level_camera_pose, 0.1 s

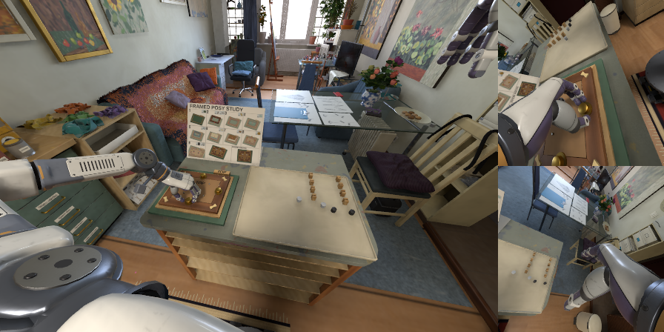R 373 56 339, 0 100 0, 42 0 91, 96, tips 15 -12 123, 21 106 124, 4 106 125, -13 107 122, -28 104 102. L -245 540 414, -1 100 -1, -99 -1 -13, 28, tips 15 -25 124, 24 -68 125, 6 -68 125, -10 -40 66, -22 -40 58. Base. Head 25 41. Camera 599, 0 66 75, 100 0 0
R593514335500600500542500591096t500500500i500500500m500500500r500500500l500500500 L439635353499600499401499487028t500500500i500500500m500500500r500500500l500500500 B500500500 E500500

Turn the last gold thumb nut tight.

L439635353499600500410499456028i500501500m500501500l501500501
